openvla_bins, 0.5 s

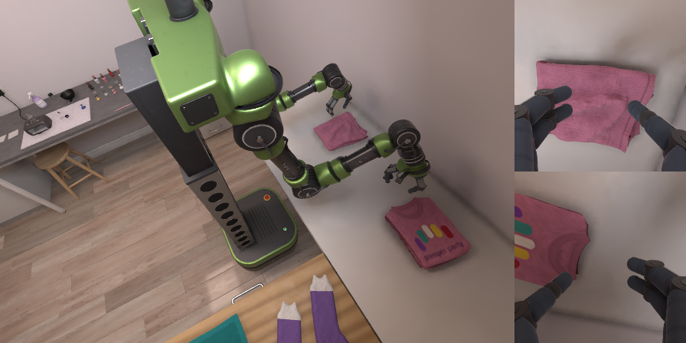R 524 46 864, 15 53 83, -70 -53 47, 62, tips 0 -41 145, 12 39 147, -12 39 147. L 412 -319 1204, 12 54 84, 90 -41 13, 63, tips 0 41 146, 12 -40 147, -12 -39 147. Base. Camera 1009, -15 -53 -83

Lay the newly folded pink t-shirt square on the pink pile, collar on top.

125 69 174 119 97 82 116 128 128 128 128 126 128 128 126 128 137 127 132 127 127 131 117 128 126 128 128 129 128 128 130 128 128 128 128
